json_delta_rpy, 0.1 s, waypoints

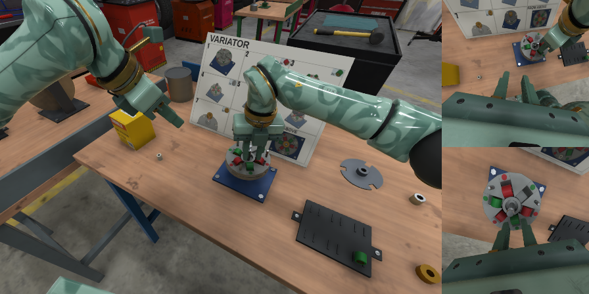R 476 17 136, -1 1 -100, 26 -97 -1, 25. L 423 195 268, 39 -32 -86, -64 -77 -1, 27. Base. Camera 120 19 520, 68 16 -72, 23 -97 0

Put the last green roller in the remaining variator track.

{"right": {"position": {"x": -17.2, "y": -32.6, "z": 17.1}, "rotation": {"roll": 2.5, "pitch": -0.9, "yaw": 5.1}}, "left": {"position": {"x": 0.3, "y": -0.2, "z": -0.1}, "rotation": {"roll": -0.3, "pitch": 0.0, "yaw": 0.2}}, "base": {"forward": 0.3, "left": 0.0, "turn_left": 0.0}}
